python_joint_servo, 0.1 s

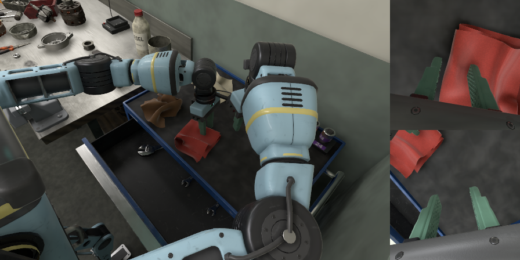R joints 104 31 -75 75 90 -100 -24, 562 -190 303, 3 10 -99, 93 -36 -1, 41. L joints 91 -6 -75 44 79 -87 -29, 564 -52 160, -5 -17 -98, -97 -22 9, 36. Torso joints 496. Base. Camera 188 -381 761, 44 45 -78, 73 -69 1
right.servo_j([1.812, 0.536, -1.314, 1.317, 1.570, -1.742, -0.419])
right.gripper.move(0.041)
left.servo_j([1.594, -0.097, -1.314, 0.767, 1.384, -1.524, -0.507])
left.gripper.move(0.036)
torso.move(0.496)
base.move(0.000, 0.000, 0.000)

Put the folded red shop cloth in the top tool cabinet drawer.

left.servo_j([1.588, -0.098, -1.316, 0.766, 1.379, -1.517, -0.508])
